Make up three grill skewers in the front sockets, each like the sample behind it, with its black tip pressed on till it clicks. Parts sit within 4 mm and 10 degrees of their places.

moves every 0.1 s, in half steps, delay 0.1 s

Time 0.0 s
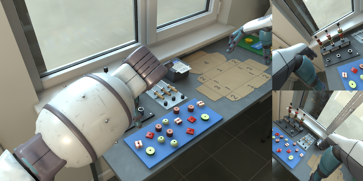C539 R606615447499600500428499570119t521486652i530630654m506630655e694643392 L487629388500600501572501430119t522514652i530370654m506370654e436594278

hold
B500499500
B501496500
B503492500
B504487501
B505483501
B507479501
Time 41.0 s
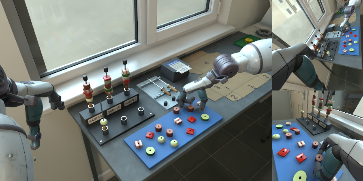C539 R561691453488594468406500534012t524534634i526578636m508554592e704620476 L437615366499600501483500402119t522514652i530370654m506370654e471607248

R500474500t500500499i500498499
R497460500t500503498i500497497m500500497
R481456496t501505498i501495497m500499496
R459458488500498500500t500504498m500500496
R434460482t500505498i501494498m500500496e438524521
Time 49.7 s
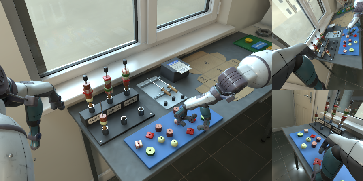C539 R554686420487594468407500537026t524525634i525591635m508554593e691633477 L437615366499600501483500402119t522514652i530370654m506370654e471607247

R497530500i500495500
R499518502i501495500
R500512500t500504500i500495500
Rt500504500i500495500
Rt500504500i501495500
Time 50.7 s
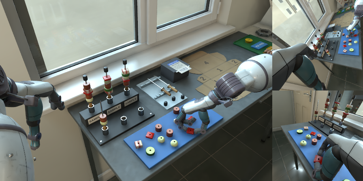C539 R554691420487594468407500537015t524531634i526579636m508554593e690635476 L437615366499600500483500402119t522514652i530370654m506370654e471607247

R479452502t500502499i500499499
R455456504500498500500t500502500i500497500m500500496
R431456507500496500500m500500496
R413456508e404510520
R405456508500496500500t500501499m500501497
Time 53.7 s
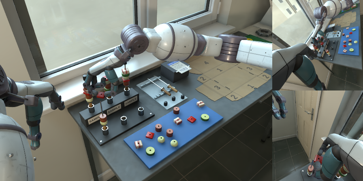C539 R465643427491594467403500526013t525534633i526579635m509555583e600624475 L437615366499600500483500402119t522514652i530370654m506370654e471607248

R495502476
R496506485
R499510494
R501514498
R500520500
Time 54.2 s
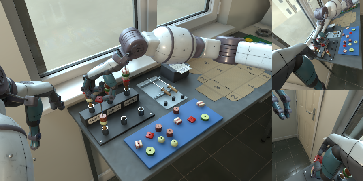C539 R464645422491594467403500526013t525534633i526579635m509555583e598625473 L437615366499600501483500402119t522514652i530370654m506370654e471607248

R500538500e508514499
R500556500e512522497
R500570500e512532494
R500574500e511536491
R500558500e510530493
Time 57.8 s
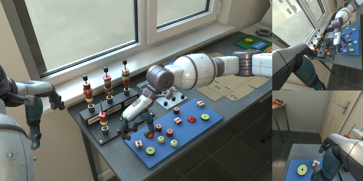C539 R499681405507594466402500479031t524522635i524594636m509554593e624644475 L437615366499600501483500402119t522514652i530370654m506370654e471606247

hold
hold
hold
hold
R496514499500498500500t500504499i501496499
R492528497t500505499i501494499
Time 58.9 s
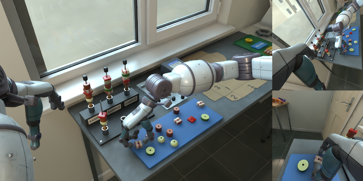C539 R498691404508594466403500476022t524528633i525586635m509554593e624648473 L437615366499600500483500402119t522514652i530370654m506370654e471606247

Ri500495500
Rt500503500i500495500
Rt500503500i500495500
R499496502t500503500i500498500
R499488502t500500499i500499499
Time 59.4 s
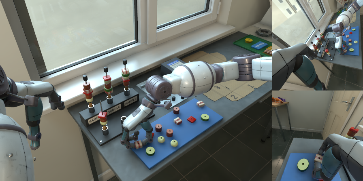C539 R498692404508594466403500476013t524533634i526579636m509554593e624648473 L437615366499600501483500402119t522514652i530370654m506370654e471606247

R500472500t500502498i501497498m500500497
R499454502501504498500t500504498i501495498m500499496
R488430506501512498500m500500496
R477412511500516500500t501505499i501494498m500500496e479460515
R472406512500518500500m500500496e474454516
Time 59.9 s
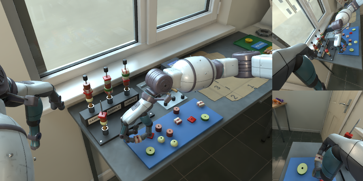C539 R497682405507594467402500480011t524535633i526578635m509554589e622645475 L437615366499600500483500402119t522514652i530370654m506370654e471606247

R468404514500518500500i501494498m500500496e470456511
R464406516500520500500t500504498m500500496e467458508
R460408521502522501500e464456506
R454418529500522500500m500500496e462458502
R445426539500522500500e461460499
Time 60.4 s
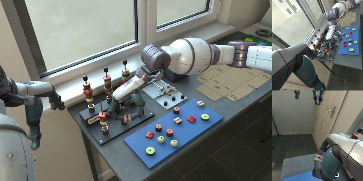C539 R488656409501594466400500499010t525535633i527577635m509554583e614633478 L437615366499600500483500402119t522514652i530370654m506370654e471607247

R435448549500524500500e459466495
R431464554502524501500m500501498e459472492
R437482553502520501500e467480491
R446494547502516501500
R461502536502512501500
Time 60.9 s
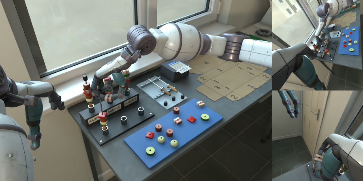C539 R471643422494594466402501519010t525536633i527578635m509555579e603624476 L437615366499600500483500402119t522514652i530370654m506370654e471606247

R478504521
R490504510502502501500
hold
hold
R500500500
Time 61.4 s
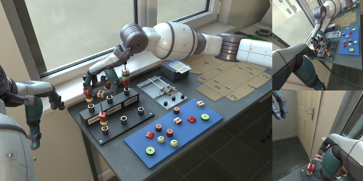C539 R465643428492594467403500525010t525536633i527578635m509555579e600623475 L437615366499600500483500402119t522514652i530370654m506370654e471606247

hold
hold
R499500492
R497500480
R495502476
R496502478
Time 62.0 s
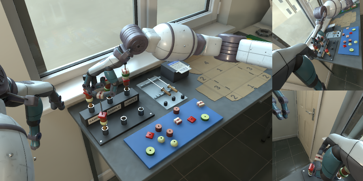C539 R465643425492594467403500525010t525536633i527578635m509555579e599623474 L437615366499600500483500402119t522514652i530370654m506370654e471606247

R497506483
R499510492
R500514500
R500518500
R500534500
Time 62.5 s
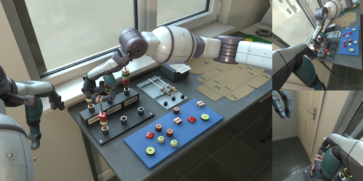C539 R464646423492594467403500525010t525536633i527578635m509555579e598625473 L437615366499600501483500402119t522514652i530370654m506370654e471606247

R500552500e511524498
R500564500e512528497
R500564500e511530495
R500550500e509524494
R500532500e507516497
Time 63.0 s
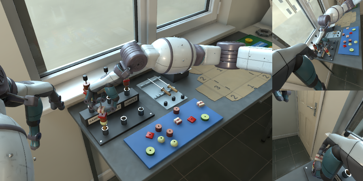C539 R464660422492594467403500525010t525536633i527578635m509555579e600631472 L437615366499600500483500402119t522514652i530370654m506370654e471607247

R500512500
hold
hold
hold
Rt500502500i500495498
R500498500t500501500i500498499
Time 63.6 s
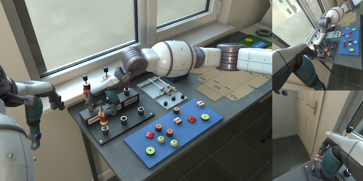C539 R464663422492594467403500525010t525536633i527578635m509555579e601633472 L437615366499600501483500402119t522514652i530370654m506370654e471607247

Rt500500499i500501500
Rt500499499
hold
R500496500t500498500i500501500
R502480501t500497500i500503499
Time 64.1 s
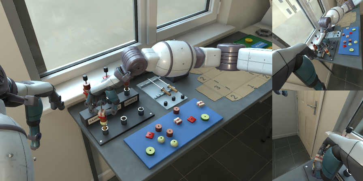C539 R464663422492594467403500525013t525534633i526579636m509555579e601633472 L437615366499600501483500402119t522514652i530370654m506370654e471607247

R508466503t500493500i499509499m500499504
R529470514t500490501i499511499m500499508
R554484524t499491505i498510502m500498509
R578504532t499495503m500500508e578502532
R591522534t499499500m500501506e595508532
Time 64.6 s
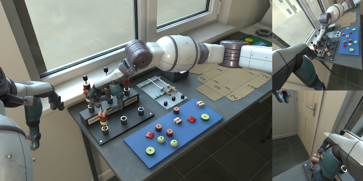C539 R470657425492594467403500525028t524523635i525591635m509554586e606631475 L437615366499600501483501402119t522514652i530370654m506370654e471607247

R597532533498500499500t500501499m500501504e603514528
R597532533e604512523
R597534533498500499500e606508520
R595534532e607504516
R595534532e608502511
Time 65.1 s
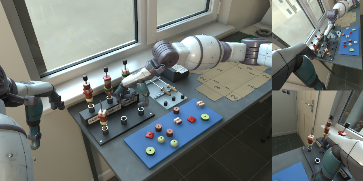C539 R496664434491594467403500526030t524523635i524593637m509554592e634634482 L437615366499600501483501402119t522514652i530370654m506370654e471606247

R595534532e606496507
R595536532498500499500e608492504
R595536532e607486499
R597536530e608482494
R592534530e602476492
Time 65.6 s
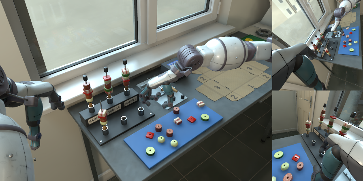C539 R525675444491594467403499526030t524523635i524593637m509554592e670631483 L437615366499600501483501402119t522514652i530370654m506370654e471606247

R582534527
R570528523
R550520516
R532512511
R514506505
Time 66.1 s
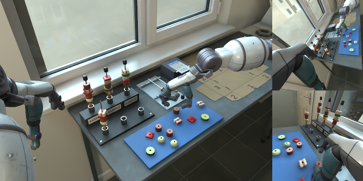C539 R543682449491594467403499526030t524523635i524593637m509554592e686627481 L438615366499600501483501402119t522514652i530370654m506370654e471607247

hold
hold
R500500500
R500500500500502500500
hold
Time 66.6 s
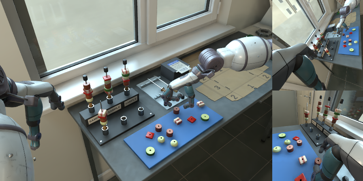C539 R545682450491594467403500526030t524523635i524593637m509554592e688626480 L437615366499600501483500402119t522514652i530370654m506370654e471607247

hold
R497512500500498500500t500501498i500499498
R493524503t500504498i501496498
R493530503i501496499
R495532504t500504500i500496500
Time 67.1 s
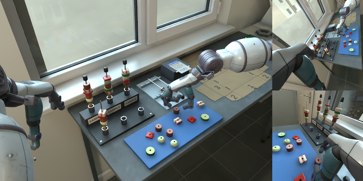C539 R544685450491594467403500526028t524524634i524592635m509554592e687627480 L437615366499600501483500402119t522514652i530370654m506370654e471607247

R498526503t500502500i500495500
R500516500t500504500i500495500
R500508500i501495500
Rt501503500i501495500
Rt501503500i501495500
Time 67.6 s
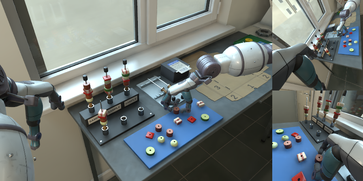C539 R543691451491594467403500526019t524530634i525584635m509554592e687630480 L437615366499600501483500402119t522514652i530370654m506370654e471607247

Rt500503500i500495500
R500496500t500503500i500495500
R500490500t500503500i501495500
R500474500t500500499i500499499
R497460498t500502498i500498498m500500498
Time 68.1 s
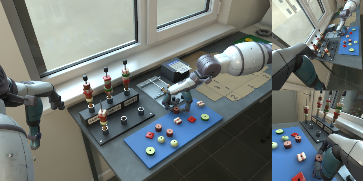C539 R543690451491594467403500526012t524534634i526577636m509554592e687630480 L437615366499600501483500402119t522514652i530370654m506370654e471607247

R482454494t500504497i500496497m500499496e480486510
R465456490i501496498
R442456485t500505499i501494498m500500496
R424456479501500498500m500500496
R414456475m500500496
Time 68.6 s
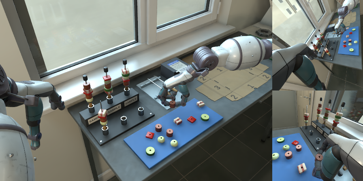C539 R536678448491594467403500526009t525536632i526577635m509554588e679628482 L438615366499600500483500402119t522514652i530370654m506370654e471607247

R414456475m500500496
R414456475e404504507
R416454473m500500496e403498504
R416454473e404498500
R416456476e405496498
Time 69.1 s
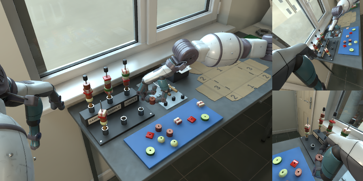C539 R513666442492594467403501526009t525536633i526577635m509554582e652631484 L437615366499600500483500402119t522514652i530370654m506370654e471606247

R416456476m500502498e406492494
R414456475e407490489
R414454475e406486486
R416456473e406482484
R416458473e410480482
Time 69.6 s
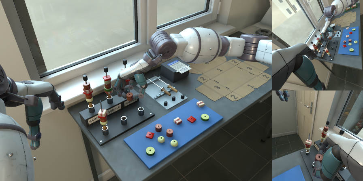C539 R487653434492594467403501525010t525536633i526577635m509556579e621628481 L437615366499600500483500402119t522514652i530370654m506370654e471607247

R417460475e413480477
R426466476e426484476
R440470481e441484479
R458480487e459486485
R474486491
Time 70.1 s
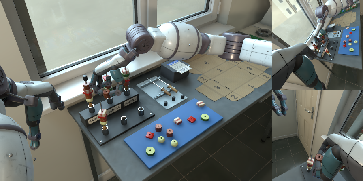C539 R469644429492594467403501525010t525536633i526577635m509556579e604623476 L437615366499600500483500402119t522514652i530370654m506370654e471606247

R488494496
hold
hold
hold
hold
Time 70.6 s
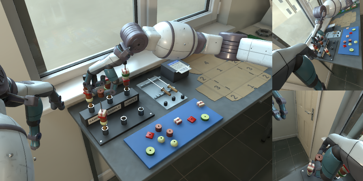C539 R465642428492594467403500526010t525536633i526577635m509556579e600622475 L437615366499600500483500402119t522514652i530370654m506370654e471606247

R499500492
R497500483
R496502478
R496502478
R497506483
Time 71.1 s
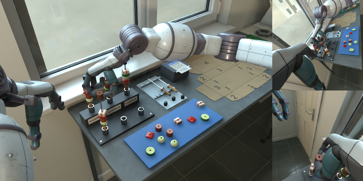C539 R464642424491594467403500526010t525536633i526577635m509556579e599622474 L437615366499600500483500402119t522514652i530370654m506370654e471606247

R499510492
R501514498
R500518500
R500530500
R500540500
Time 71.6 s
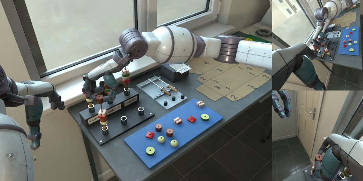C539 R464646422491594467403500526010t525536633i526577635m509556579e598624473 L437615366499600501483500402119t522514652i530370654m506370654e471606247

R500548500
R500548500e508520499
R500536500
R500522500
R500510500
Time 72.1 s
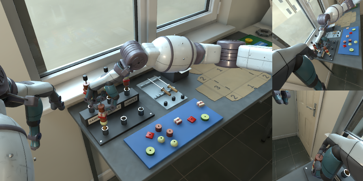C539 R464658423492594467403500526010t525536633i526577635m509556579e600630473 L437615366499600500483500402119t522514652i530370654m506370654e471607248

hold
hold
Rt500503499i501496498
R500498500t500501500i500498500
Rt500499500i500501500
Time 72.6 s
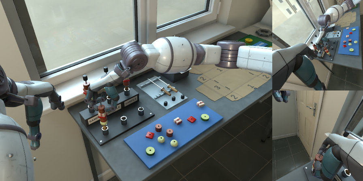C539 R464658423492594467403500526010t525536633i526577635m509556579e600631472 L437615366499600501483500402119t522514652i530370654m506370654e471607247

hold
Rt500499499i500501499
R500496500t500499500
R500480500t500497500i500503500
R503466502t500493500i499509500m500499504
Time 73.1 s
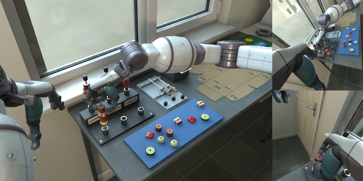C539 R464657423492594467403500526013t525534633i526579635m509556579e600630472 L437615366499600500483500402119t522514652i530370654m506370654e471607247

R516466512t500490501i499511500m500500507
R532478523t500494500i499508500m500500507
R552498538500498500500t499499500m500500507e557496527
R570518546500496500500t500501500m500499506e577502531
R580530550500494500500t500501500m500499505
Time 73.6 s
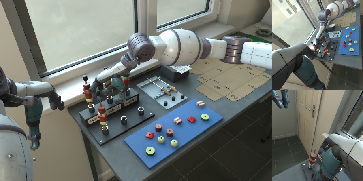C539 R475653430492594467403500524027t524526633i525590635m509555589e611628478 L437615366499600501483501402119t522514652i530370654m506370654e471606247

R581538549498494499500m500500503
R579538547498494499500m500500502
R578538546498494499500
R578538546498494499500e590504516
R579540547500494500500e588500512
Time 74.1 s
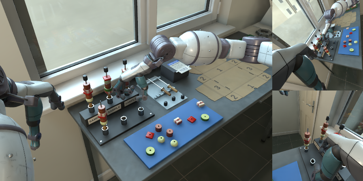C539 R495662441493594467402500520026t524526633i525590635m509554593e631632482 L437615366499600501483501402119t522514652i530370654m506370654e471607247

R580542546500494500500e590500508
R579540545498494499500
R579542545498492499500
R578540546498492499500
R579542545498494499500
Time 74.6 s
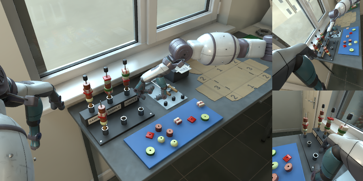C539 R517673454495594466401499514026t524526633i525590635m509554593e656632484 L437615366499600501483501402119t522514652i530370654m506370654e471607247

R576540542500494500500
R566536538e564486494
R555528533498496499500
R540520524
R524514515501498498500
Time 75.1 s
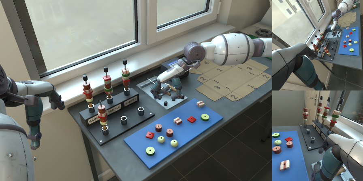C539 R535683464496594466400499509026t524526633i525590635m509554593e675630483 L437615366499600501483501402119t522514652i530370654m506370654e471606247

hold
R502502501
hold
hold
hold
R490512500t500504500i500497500
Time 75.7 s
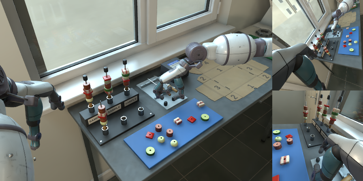C539 R537684465497594466400500509026t524526633i525590635m509554593e678629482 L437615366499600501483500402119t522514652i530370654m506370654e471606247

R482522502t500505500i500495500
R480532500498500499500t500505500i500495500
R484536501i501495500
R492530501t500502500i501495500
R497520500t500502500i501495500
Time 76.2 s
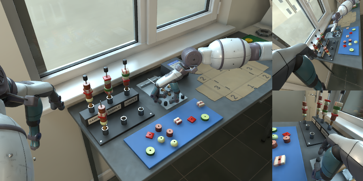C539 R533691465498594465400501508017t524531633i526584635m509554593e674633482 L437615366499600500483500402119t522514652i530370654m506370654e471606247

Rt500502500i501495500
Rt500503500i500495500
R500500500t500503500i500495500
Rt499504500i500495500
Ri501495500
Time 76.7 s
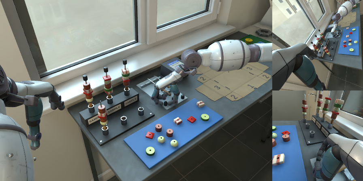C539 R533693465497594466400500509009t524535634i526576635m509554593e673634481 L437615366499600501483500402119t522514652i530370654m506370654e471606247

Rt500504499i501495500
R500496500t500499500i500499500
R500490500t501508496i501492495m500500498
R500472500t502518491i503483489m500499496
R496456499t504526486i505478485
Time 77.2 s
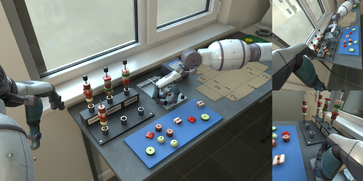C539 R533691465497594466400500509004t524538633i527571634m509554592e674634481 L437615366499600500483500402119t522514652i530370654m506370654e471606247

R480450490500502500500t504523488m500500496e486482509
R460452476500504500500t505525488i500477485m500500496
R439452465500506500500m500500496
R424450458500506500500i505475484m500500496
R418448453500506500500t507525487i505475483m500500496
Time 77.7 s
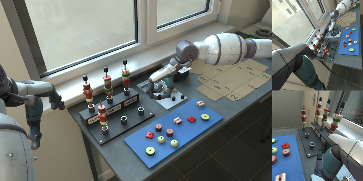C539 R523678460496594466401500512002t521540632i528571636m509554585e667631483 L437615366499600500483500402119t522514652i530370654m506370654e471606247

R418448453500506500500e415496505
R420446454502506501500t508525487m500501497e413490504
R420446454502506501500e410492499
R420450454500506500500e407490495
R418450453m500501498
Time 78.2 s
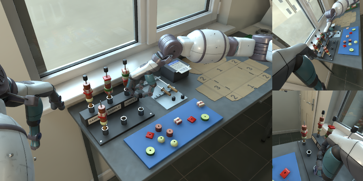C539 R500664447494594466402500518002t521540632i527571636m509555580e643631484 L437615366499600500483500402119t522514652i530370654m506370654e471607248

R418450453502506501500
R419450451502506501500
R419450451502506501500
R421452453502506501500e412476478
R428458456500506503500e422476478
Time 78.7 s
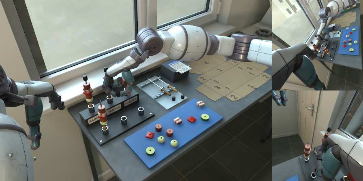C539 R478650434493594466403501522003t521540632i527571636m509556578e617627480 L437615366499600500483500402119t522514652i530370654m506370654e471606247

R438466463499506502500e434480479
R457478474
R475486484502502501500
R490494493
hold
